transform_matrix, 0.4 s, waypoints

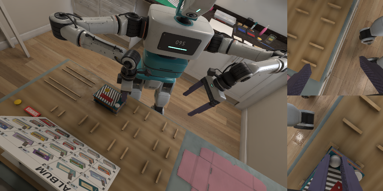R 323 -235 73, 0 0 -100, 100 -4 0, 24. L 381 82 163, 0 -34 -94, -100 0 1, 109. Camera 754 -281 684, -59 20 -78, 3 97 23
right matrix: 0.040 0.999 -0.004 0.323 0.999 -0.040 0.005 -0.235 0.004 -0.004 -1.000 0.073; gripper: 0.024
left matrix: 0.005 -1.000 -0.004 0.381 -0.939 -0.003 -0.345 0.082 0.345 0.005 -0.939 0.163; gripper: 0.109

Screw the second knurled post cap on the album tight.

right matrix: 0.153 0.988 -0.003 0.324 0.988 -0.153 0.005 -0.236 0.004 -0.004 -1.000 0.073; gripper: 0.038
left matrix: 0.003 -1.000 -0.005 0.382 -0.939 -0.001 -0.344 0.081 0.344 0.005 -0.939 0.163
